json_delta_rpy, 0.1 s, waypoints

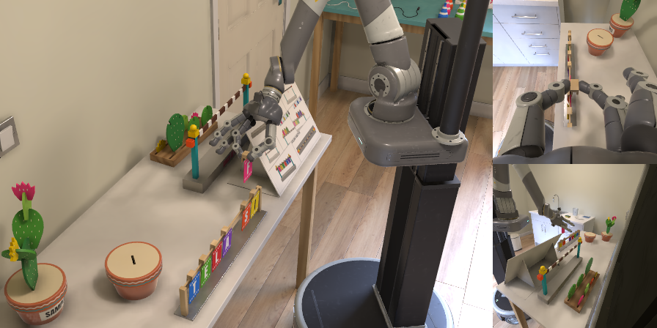R 497 89 1061, 45 67 -60, 83 -56 0, 9, tips 0 -18 175, 30 94 176, 0 15 177, -30 94 177. Base. Camera 663 1531 2001, -9 -82 -56, -99 11 1

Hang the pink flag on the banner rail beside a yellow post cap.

{"arm": {"position": {"x": 17.8, "y": -86.8, "z": 22.8}, "rotation": {"roll": 0.6, "pitch": 1.0, "yaw": -2.3}, "grip": 0.00, "thumb": {"thumb_x": 0.0, "thumb_y": 17.1, "thumb_z": -7.3}, "index": {"index_x": 0.0, "index_y": 0.1, "index_z": -0.1}, "middle": {"middle_x": 0.0, "middle_y": -26.9, "middle_z": -13.0}, "ring": {"ring_x": 0.0, "ring_y": -0.3, "ring_z": 0.2}}, "base": {"forward": -0.1, "left": 0.0, "turn_left": 0.0}}
